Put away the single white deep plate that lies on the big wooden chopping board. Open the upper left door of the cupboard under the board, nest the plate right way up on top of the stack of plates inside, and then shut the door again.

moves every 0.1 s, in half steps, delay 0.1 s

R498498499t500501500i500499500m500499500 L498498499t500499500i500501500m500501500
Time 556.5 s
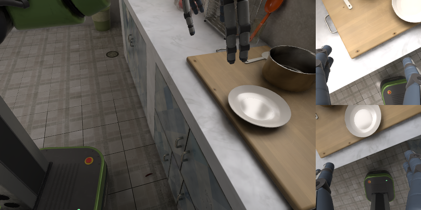C545 R540551354527596511498512401126t500425646i512574647m488574647e443523315 L535572425546589498473511404126t500575645i512426647m488426647e430528425

R498498499497496498500t500509500i500491500m500491500 L493504491t500491500i500509500m500509500
R500498500492488493500t500512500i500488500m500488500 L489516479499498497500t500488500i500512500m500512500
R502500501486480489500t500511500i500489500m500489500 L480532460500494493500t500489500i500511500m500511500
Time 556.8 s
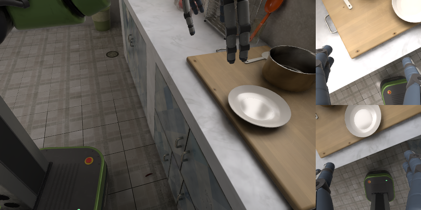C545 R541551354527596511499511401121t500430646i512568647m488568647e443523315 L535572425546589498473511404121t500570646i512431647m488431647e429528425

R503500502481472484500t500510499i500490499m500490499 L474546442499492490500t500489500i500511500m500511500
R502500504478466482500t500511500i500489500m500489500 L467556429498490487500t500489500i500511500m500511500
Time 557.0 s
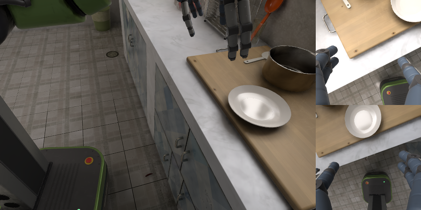C545 R541551354529595509503509400109t500436646i512562647m488562647e444523315 L534574423547588498474511404109t500564646i512437647m488437647e427529424

R503500502477462480500t500511500i500489500m500489500 L464562423497490486500t500489500i500511500m500511500
R504500505475460480500t500512500i500488500m500488500 L462566419497490486500t500489500i500511500m500511500
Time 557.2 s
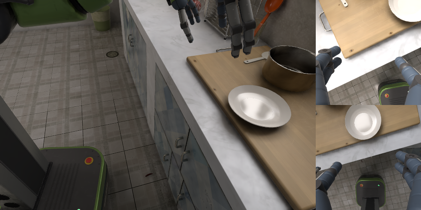C545 R542551354533594506515501401093t500444646i512554647m488554647e444523317 L531580416550587499478512403093t500556646i512445647m488445647e420532420

R505502503475460480500t500511500i500489500m500489500 L462568419497490486500t500489500i500511500m500511500
R505502503475462480500t500511500i500489500m500489500 L463568418497488486500t500489500i500511500m500511500
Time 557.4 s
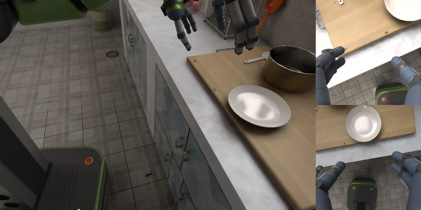C545 R542551355538592503525493404080t500451646i512548647m488548647e444522317 L528585410553585500481512403081t500550646i512452647m488452647e414534418

R505502503475462480500t500511500i500488500m500488500 L462568419497488486500t500489500i500511500m500511500
R505502503476462479500t500512500i500488500m500488500 L462568419497488486500t500497500i500501500m500501500
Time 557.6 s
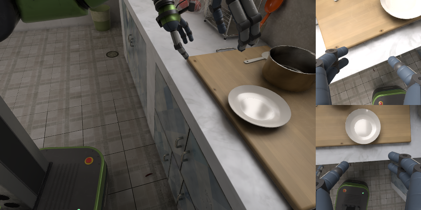C545 R543551355542591502533487406070t500456646i512543647m488543647e444522318 L526589405555583501483512402071t500544646i512457647m488457647e412534417

R502502504475462480500t500512500i500488500m500488500 L460568418497490486500t500491498i500507499m500507499
R503502502475462480500t500512500i500488500m500488500 L460568418497490486500t500496500i500504500m500504500
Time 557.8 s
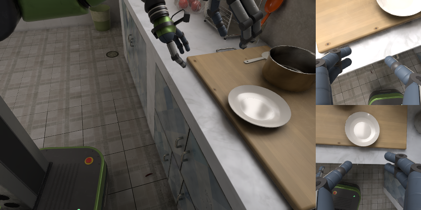C545 R544551355548588500543476413053t500465646i512534647m488534647e444523319 L523596397559581502488511401062t500540646i512461647m488461647e405536416

R503502502475462480500t500505499i500496499m500496499 L463568418497490486500t500495500i500505500m500505500
R505502503474460477500t500515495i500488497m500488497 L462568419497490486500t500493499i500505499m500505499
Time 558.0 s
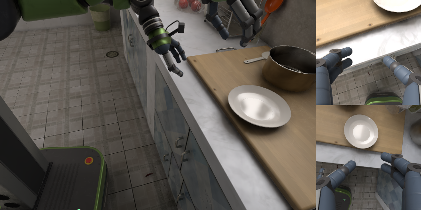C545 R544552355553585499550468420039t500471646i512527647m488527647e443523320 L520601391562579503491511401054t500535645i512464647m488464647e402536415

R505502503474460477500t500505499i500496499m500496499 L462566419497490486500t500482496i500513498m500513498
R505502503473462479500t500513496i500489497m500489497 L461566421497490486500t500501500i500501500m500501500
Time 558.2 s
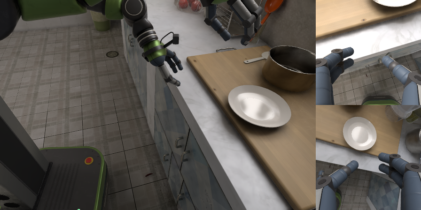C545 R545552355557582499555461426034t500474645i512525646m488525646e443523320 L518605386564577504494511401050t500533645i512466647m488466647e402536414

R506502501475462480500t500497502i500502501m500502501 L464564423498490487500
R505502503475462480500t500495502 L468556432497490489500
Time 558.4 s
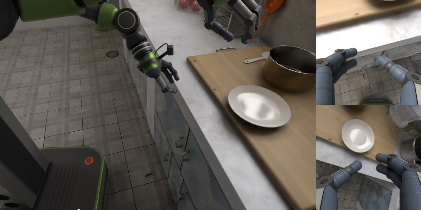C545 R546552356563578500561451438020t500482643i512519645m488519645e442524321 L515612378567574506498510401039t500527644i512471646m488471646e400537413

R506502501475462480500i500505502m500505502 L474544445499492490500
R504502500475462480500 L480530463
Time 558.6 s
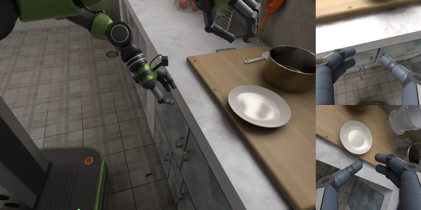C545 R546552356567574502564443448028t500477645i512522646m488522646e441524321 L513617373569572507501509400049t500534645i512468646m488468646e401536412

R504502500475462480500 L489516479
R503502502475462480500
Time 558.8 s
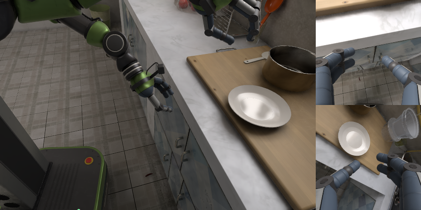C545 R547552356570571504566437459031t500476645i512523646m488523646e440525321 L511619370570571508503509400050t500534645i512467646m488467646e401536411

R505502503476462479500
R505502503474462477500
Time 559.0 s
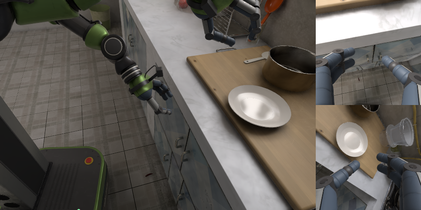C545 R548553356574567507566431471031t500475645i512523646m488523646e438525321 L511620369571570508503509400050t500534645i512467646m488467646e401536411

R506502501474462477500
R504502500473462479500
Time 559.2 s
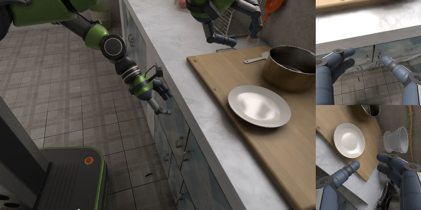C545 R548553357577563510564425483031t500475645i512523646m488523646e437526321 L511620369571570508503509400050t500534645i512467646m488467646e401536411

R506500501475462480500
R504500500478464482500
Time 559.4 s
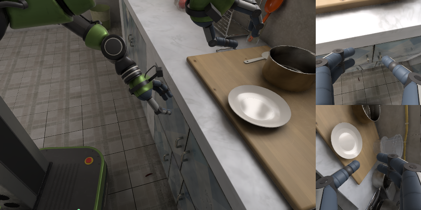C545 R549553357579560513562422492031t500475645i512523646m488523646e436526321 L511620369570570508503509400050t500534645i512467646m488467646e402536411

R504500500481470484500
R501502498486480489500
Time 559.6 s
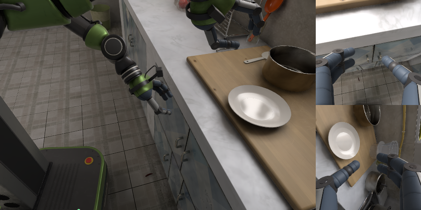C545 R550553357580557517558418504031t500475645i512523646m488523646e436527320 L511620369570570508503509400050t500534645i512467646m488467646e402536411

R500500500
hold
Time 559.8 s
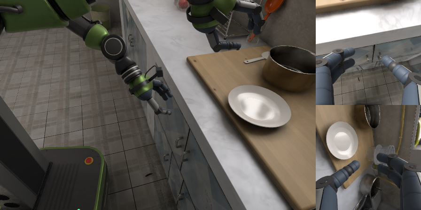C545 R550553357581555520554417511031t500475645i512523646m488523646e435527320 L511620369570570508503509400050t500534645i512467646m488467646e402536411

hold
hold
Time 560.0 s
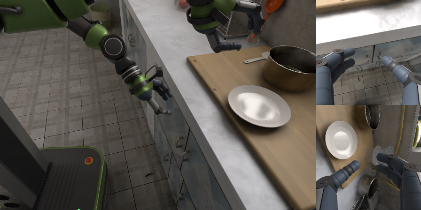C545 R550553357581555521553416514031t500475645i512523646m488523646e435527320 L511620369570570508503509400050t500534645i512467646m488467646e402536411

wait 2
L497498498
R496496500
hold
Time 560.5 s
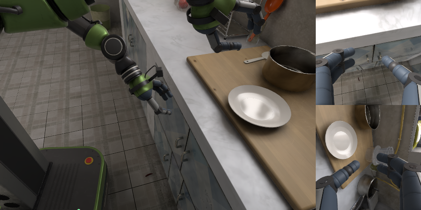C545 R550553357581555521553416514031t500475645i512523646m488523646e435527320 L511620369570570508503509400050t500534645i512467646m488467646e402536411

hold
hold
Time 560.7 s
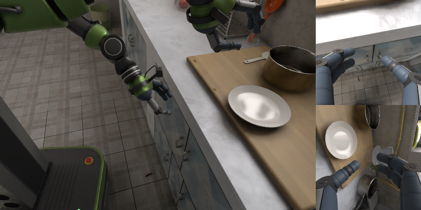C545 R550553357581555521553416514031t500475645i512523646m488523646e434527320 L511620369570570508503509400050t500534645i512467646m488467646e401536411

hold
R498502499 L497500501
R498510499e503510499 L497508501e500510500
R498520499e503522499 L497520501e500522500
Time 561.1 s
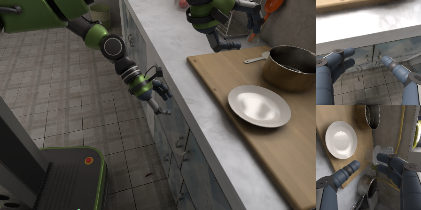C545 R550553357581555521553416514031t500475645i512523646m488523646e434527320 L511620369570570508503509400050t500534645i512467646m488467646e401536411

R498534499e503538499 L498536499e503538499
R497546501e503548499 L498548499e503548499
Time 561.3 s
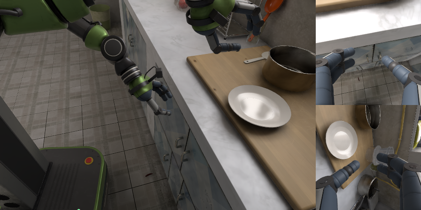C545 R550554357581555521553416514031t500475645i512523646m488523646e434529320 L511621369570570508503509400050t500534645i512467646m488467646e401538411

R497560501e500554500 L500560500e507554497
R497568501e498558499 L500568500e509556496
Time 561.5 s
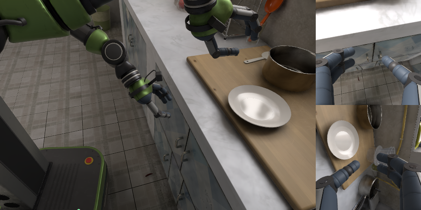C545 R550559357581555521553416514031t500475645i512523646m488523646e434534320 L511626369570570508503509400050t500534645i512467646m488467646e402543411

R498566499e500558500 L500564500e507556497
R498560499e501558498 L498560499e504558498
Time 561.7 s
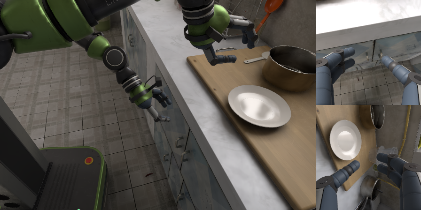C545 R550565357581555521553416514031t500475645i512523646m488523646e434539320 L511631369570571508503509400050t500534645i512467646m488467646e402548411

R498556499e503558499 L498556499e503558499
R497556501e503558499 L497556501e500558500
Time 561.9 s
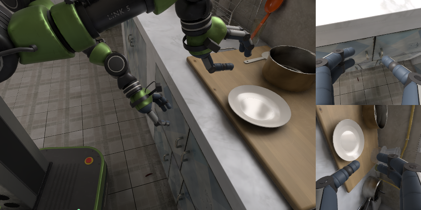C545 R550570357581555521553416514031t500475645i512523646m488523646e434544320 L511636369570570508503509400050t500534645i512467646m488467646e402552411

R497556501e503558499 L497556501e503558499
R497556501e502556501 L497558501e503558499
